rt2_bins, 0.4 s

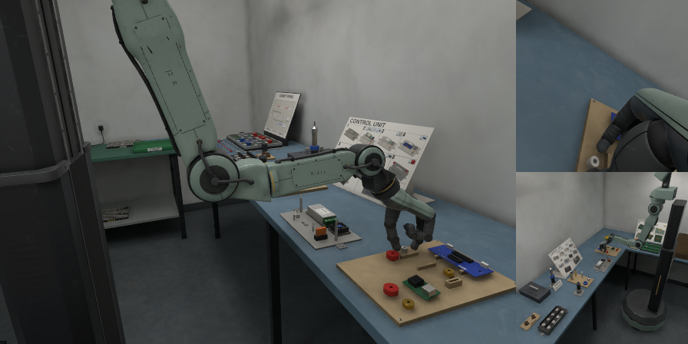R 650 -13 833, 0 0 -100, 98 -19 0, 13, tips 20 34 149, 20 79 150, 8 53 89, -14 48 79. Base. Camera 121 -662 1255, 22 93 -27, 97 -25 -5

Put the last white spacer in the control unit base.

0 128 129 125 128 128 128 239 128 132 128 128 124 128 128 128 128 128 128 128 128 128 128
